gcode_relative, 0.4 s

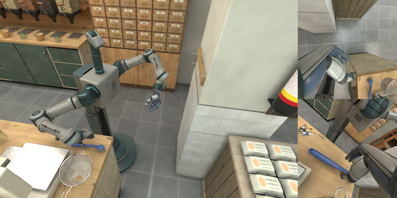R 197 -411 994, 2 -2 -100, -28 96 -2, 42, tips 15 19 122, 21 76 123, 4 76 123, -12 77 119, -28 78 107. L 491 -90 1132, -42 -77 -48, -46 -28 85, 44, tips 15 -18 122, 21 -77 123, 4 -77 123, -12 -78 120, -27 -80 107. Camera 784 -766 1897, -29 67 -68, 91 42 2

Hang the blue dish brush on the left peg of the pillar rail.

T1 G91 G1 X0.0 Y0.0 Z0.0 A0.0 B0.0 C0.0 S41.9
T2 G91 G1 X2.4 Y-1.2 Z-11.5 A6.3 B-4.2 C-6.3 S44.3
